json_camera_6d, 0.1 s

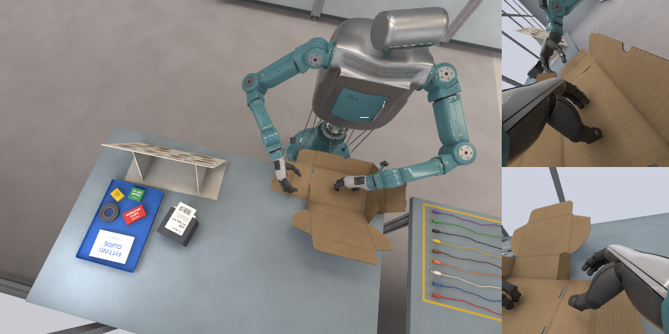R 195 64 1217, 72 51 47, -35 86 -38, 56, tips 15 11 124, 21 82 125, 4 82 125. L 421 94 1258, -4 41 91, 99 14 -2, 55, tips 15 -12 124, 22 -82 125, 4 -81 125. Base. Camera 2056, 3 -39 -92
{"right": {"position": [0.195, 0.064, 1.217], "rotation": [0.593, -0.112, -0.797, -0.350, 0.856, -0.381], "gripper": 0.056, "thumb": [0.015, 0.011, 0.124], "index": [0.021, 0.082, 0.125], "middle": [0.004, 0.082, 0.125]}, "left": {"position": [0.421, 0.094, 1.258], "rotation": [0.135, -0.903, 0.408, 0.990, 0.139, -0.021], "gripper": 0.055, "thumb": [0.015, -0.012, 0.124], "index": [0.022, -0.082, 0.125], "middle": [0.004, -0.081, 0.125]}, "base": [0.000, 0.000, 0.000]}

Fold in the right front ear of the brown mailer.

{"right": {"position": [0.146, 0.033, 1.227], "rotation": [0.572, -0.115, -0.812, -0.374, 0.845, -0.383], "gripper": 0.072, "thumb": [0.015, 0.003, 0.124], "index": [0.021, 0.090, 0.125], "middle": [0.004, 0.091, 0.125]}, "left": {"position": [0.421, 0.098, 1.267], "rotation": [0.139, -0.904, 0.405, 0.989, 0.144, -0.018], "gripper": 0.040, "thumb": [0.012, -0.019, 0.123], "index": [0.022, -0.083, 0.125], "middle": [0.004, -0.082, 0.126]}, "base": [0.000, 0.000, 0.000]}
